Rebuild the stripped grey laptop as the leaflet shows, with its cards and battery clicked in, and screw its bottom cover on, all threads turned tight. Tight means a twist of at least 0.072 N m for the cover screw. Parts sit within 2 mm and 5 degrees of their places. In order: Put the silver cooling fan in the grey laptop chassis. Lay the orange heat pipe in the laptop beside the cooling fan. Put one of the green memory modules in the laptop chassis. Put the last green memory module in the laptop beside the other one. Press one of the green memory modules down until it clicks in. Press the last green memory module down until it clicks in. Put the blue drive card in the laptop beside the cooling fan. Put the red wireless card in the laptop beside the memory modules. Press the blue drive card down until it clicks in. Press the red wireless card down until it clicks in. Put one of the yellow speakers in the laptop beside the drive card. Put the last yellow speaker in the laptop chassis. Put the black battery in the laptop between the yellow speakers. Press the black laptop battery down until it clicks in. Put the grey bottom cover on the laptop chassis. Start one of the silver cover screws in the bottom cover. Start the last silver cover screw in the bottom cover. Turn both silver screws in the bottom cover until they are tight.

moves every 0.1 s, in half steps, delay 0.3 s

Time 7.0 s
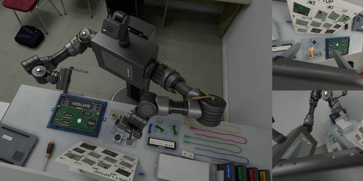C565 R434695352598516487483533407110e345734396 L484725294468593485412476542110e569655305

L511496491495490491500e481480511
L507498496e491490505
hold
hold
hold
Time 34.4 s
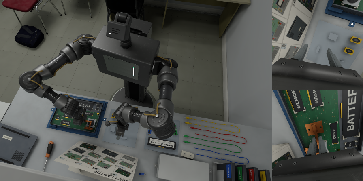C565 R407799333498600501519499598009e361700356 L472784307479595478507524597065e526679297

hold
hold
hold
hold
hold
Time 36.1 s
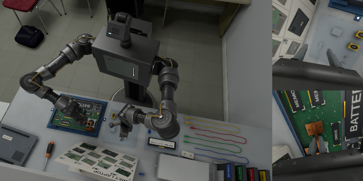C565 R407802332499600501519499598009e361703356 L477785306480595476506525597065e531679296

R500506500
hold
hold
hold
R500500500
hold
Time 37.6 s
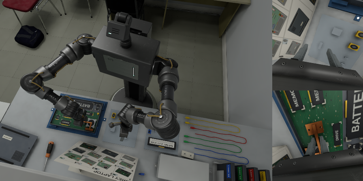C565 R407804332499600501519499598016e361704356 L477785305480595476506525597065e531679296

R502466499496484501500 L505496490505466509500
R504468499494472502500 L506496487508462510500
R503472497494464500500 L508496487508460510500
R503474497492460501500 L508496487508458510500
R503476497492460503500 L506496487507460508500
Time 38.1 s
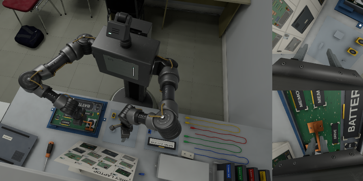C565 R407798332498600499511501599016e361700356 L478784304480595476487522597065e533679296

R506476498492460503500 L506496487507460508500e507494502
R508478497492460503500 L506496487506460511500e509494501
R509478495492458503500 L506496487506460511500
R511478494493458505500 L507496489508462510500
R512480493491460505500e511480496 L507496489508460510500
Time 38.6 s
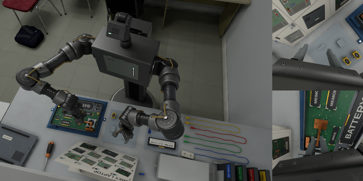C565 R408792331498600492478507597016e360695358 L479783300481595475453513587065e536679295

R515482495492460507500e511480494 L506496487508460510500
R515484495492460507500e511478496 L506496487506460511500
R515486495492460507500 L507496489506462511500
R516484492492460507500 L507496489508460510500
R518484491492460507500 L506496487508460510500
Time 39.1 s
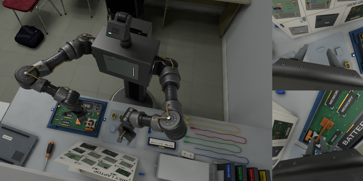C565 R411787330497599485445511583016e362691357 L481782297481595474426503567065e539679295

R521486493493460509500 L506496487506460511500
R521488493493460509500 L506496487506462511500
R523486492493460509500 L506496487506462511500e507496502
R523486492492460507500 L506496487508460510500
R521488493492460507500 L506496487508460510500
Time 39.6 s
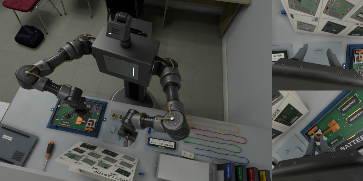C565 R416783328497597477419511558016e365687356 L482781294481595473408492537065e542680295

R519490493492464507500 L506496487508460510500
R517490494494470506500 L506496487505462509500
R513492495496478506500 L507496489505466509500
R508494497497486503500 L505496492505470507500
R504498499498492501500 L504498494504478505500
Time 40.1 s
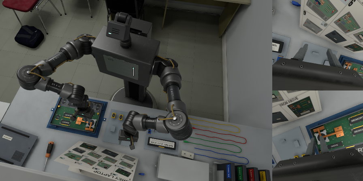C565 R421780326500595470404508528016e368686354 L484780291482595473402483504065e545680295

L501498496501486504500
R498500501500500500500 L499498498501492502500
hold
hold
hold
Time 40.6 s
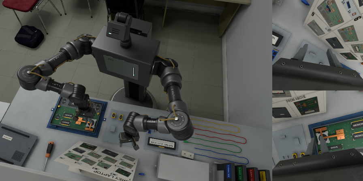C565 R422780325501595468402507519016e369685354 L485780289483595473404478483065e546680295

B500500502
B500500508
B500500519
B500500530
R506500498 L506502500 B500500541
B500500550
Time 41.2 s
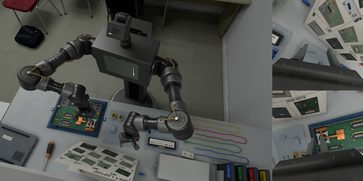C565 R423779325501595468402507518016e369685353 L486779289484595472404478482065e547680295

B500500558
B500500565
B500500571
R502498500 L502498502 B500500576
B500500578
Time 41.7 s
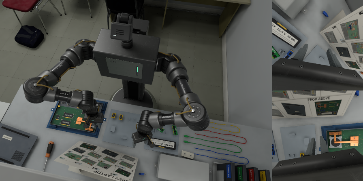C565 R440780315506595469400507502016e383685334 L508780291488595470408478466065e567680306

B500500579
B500500579
B500500575
B500500572
B500500567
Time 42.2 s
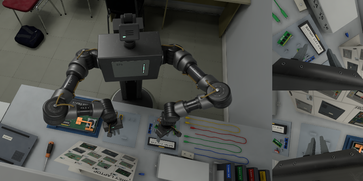C565 R473779306514595472404507474016e412685308 L545780302497595468422478442065e597680334

L500500500 B500500560
R497500501 B500500552
L498500499 B500500543
B500500533
R496500498 L496500498 B500500523
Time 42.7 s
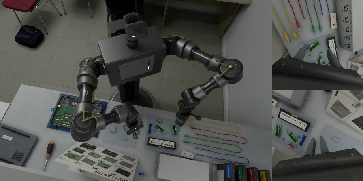C565 R504779306521595477414507450016e445685292 L575780321505595468440478423065e617680365

B500500511
R496500498 L497498496
hold
hold
L499500502
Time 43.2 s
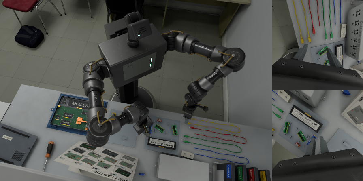C565 R517779308523595479420506440016e460685288 L586780331509595469449478417065e623680380

hold
hold
L500500500
hold
hold
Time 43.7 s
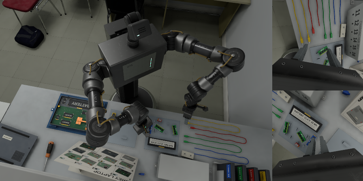C565 R516779308524595479420507440016e459685288 L585779331509595469448478417065e622680379

R502500501500500500522 L500500500500498500500
R513504509500496500500 L500500500498488504500
R526512519499492502500 L500500500498478508500
R546520529497486501500 L500500500497470510500
R561524539496482503500 L502500501496464512500
R570530546496480503500 L502500501495462513500
R571534545495480502500 L500500500495462513500
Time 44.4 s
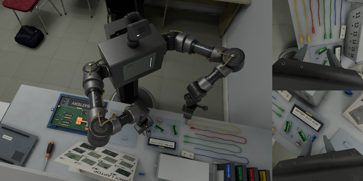C565 R518780310524595480422506438038e462686289 L585779330509595469455476414065e622680379

R563540540495480502500 L500500500498462512500
R553542533496480503500e561530526 L497498501498462512500
R539544521497482501500 L498498499496462512500e498496499
R527544512497486501500 L500500500496462512500
R517540507498490499500 L500500500496462512500
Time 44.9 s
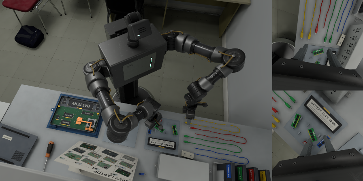C565 R535788320525595480433502426038e482693294 L585780331509595469487470405065e623682380

R514534503500494500500 L500500500495462513500
R509524500 L500500500496466512500
R505518498 L499500502497470510500
R501510498 L499500502498476508500
L498498499499484506500
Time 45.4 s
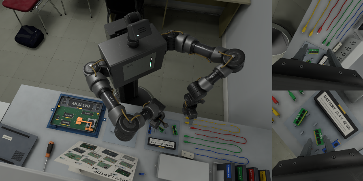C565 R542798323526595481441500419038e489701297 L585780330509595469522468408065e623682380

L498500499501492503500
L500500500
hold
hold
hold
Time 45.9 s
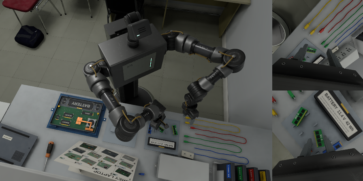C565 R542801323526595481441500419038e489704297 L585779330509595469540468414065e624683380

R498508499498500499500
R496516495
R497520496
R500520496
R504516497
R504514497
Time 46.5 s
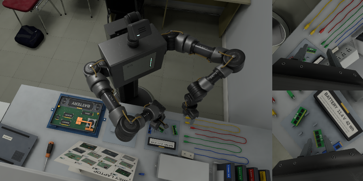C565 R542803323526594481441500419038e489705297 L585780331509595469540468414065e624683380

hold
hold
R500500500
R500500500500500500462
hold
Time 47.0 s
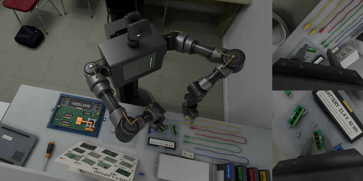C565 R542806322526595481441500419038e489708297 L585780331509595469540469414065e624683380

hold
hold
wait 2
R498486499 L496504495504490505473
R496468498 L492506489510480507500
R491448495 L488510484515472510500e476500473
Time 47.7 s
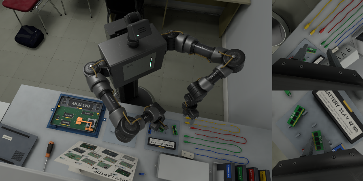C565 R542806322526594481441500419028e489708297 L585780331509595470540469414065e624683380

R481436490499500502500 L488510484517470511500
R461434479 L486512484518468512500
R443440472498500504500 L486512484518466512500
R432456466 L487512482518466512500
R430470465e433462478 L485510481518468512500
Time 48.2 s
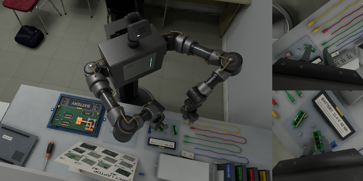C565 R540796320526594480441499419028e487701296 L583782328507598481558481421038e620683375

R435480468499500502500e436472480 L485510481518468512500
R444482473 L487512482518468512500
R456486477 L488514484518468509500
R465490481501500503500 L488512484518468509500
R473492486 L487512486518468509500
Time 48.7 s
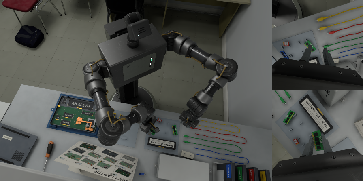C565 R524787312525595479441498419028e471690290 L580784323499600498579499439038e615687369

R481494490499500502500 L487512486519468510500
R489496494 L487516486520468509500
L489516487521468507500
L489518492520468506500
L489518492520468504500
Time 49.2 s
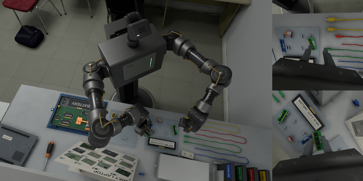C565 R516785308524595479441497419028e461688288 L577788319489599513592515464038e609694363

L488522496523470503500
L490524497524470501500e451522469
L491524500522472501500e455518474
L494522499521474500500e454520476
L495522502516478499500e463528485
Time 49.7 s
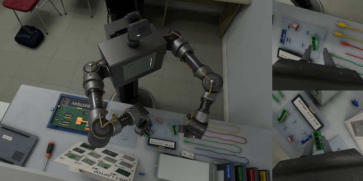C565 R516784308523595479441497419028e461688288 L574793317480594527597523494038e600702356

L494520503512484499500
L493518505507490499500
L494516506
L497510505
L499504502
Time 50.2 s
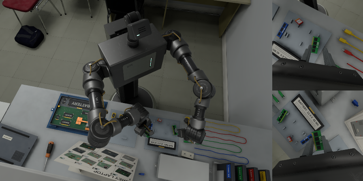C565 R516784308523595479441497419028e461688288 L572798317474589536596522516038e591707351

hold
hold
hold
L491506504499502502500
L483512507501502503500
L482518509
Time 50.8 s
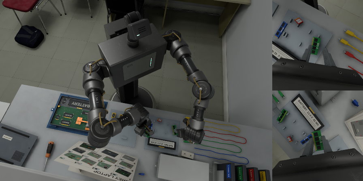C565 R516784308524595479441497419028e461688288 L571800318474589537596522517038e590709350

L486518509
L491518509
L494514506
L497510505
L499504502
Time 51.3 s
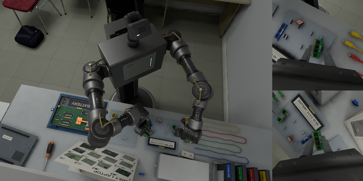C565 R516784308524595479441497419028e461688288 L568803320473589537596523516038e590712351

hold
L500500500500500500462
hold
hold
hold
hold
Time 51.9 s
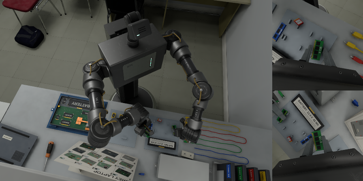C565 R516784308524595479441497419028e461688288 L568805320473589537596523516038e591713351

hold
R500498500504512497500 L500486500500502500500
R500494500506524494500 L500474500497506501500
R499492502508534493500 L500470500492514502500
R499492502509538491500 L501474503488522505500
R500492500509540491500 L500476504486530506500
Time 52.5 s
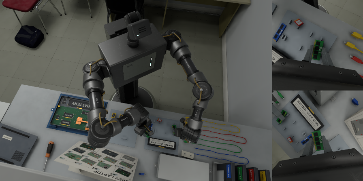C565 R516784308524595479437498422028e461688288 L568803320473589537596523515028e591713351

R500494500509540491500 L501478503483532507500
R500494500509540491500 L501478503481534506500
R499492502509540491500 L501480503483536507500
R500492500509540491500e500486504 L501480503483536507500
R500492500511540492500e498490504 L500482504483536507500e518468514
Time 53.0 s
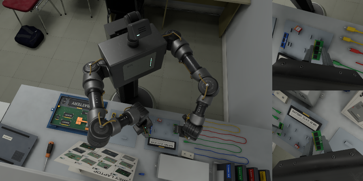C565 R516783308524595479416509447028e460687288 L568797321477592532596527491028e596706353

R500494500511540492500e497496501 L500482504482536504500
R500492500510540490500 L500484504485536503500
R499494502509540491500 L500488504485536503500
R500492500509540491500 L502488505485538503500
R500492500509536491500 L502488505486538501500
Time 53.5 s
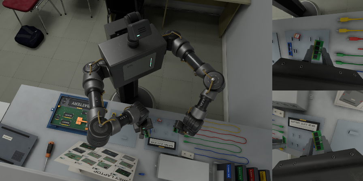C565 R516781308523595479404519480028e460686288 L568793322482595525587528458028e601698357

R500494500508532493500 L502490505487538500500
R499496502506526494500e503490504 L502490505485536499500
R500496500505518496500 L499492506485538499500
L501492507487538500500
L501492507487538500500
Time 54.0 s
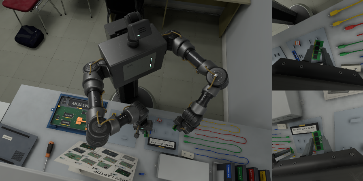C565 R516779308523595479404526511028e459685288 L568790323487598518568522430028e603692359

R500500500500502500500 L502492505488538498500
L502492505486538497500e501476507
L501494507486538497500e500472509
L499494506486538497500
L499494506486538497500
